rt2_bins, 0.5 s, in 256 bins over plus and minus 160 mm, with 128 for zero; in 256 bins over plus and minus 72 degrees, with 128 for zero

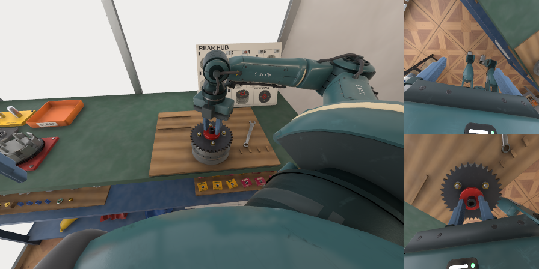R 362 -302 128, 0 0 -100, -92 -40 0, 31. L 377 177 261, 0 0 -100, 0 -100 0, 110. Base. Head -38 47. Camera 92 -49 488, 54 -42 -73, -61 -79 0

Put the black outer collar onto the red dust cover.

0 126 125 164 128 128 128 182 128 128 128 128 128 128 0 128 128 128 128 128
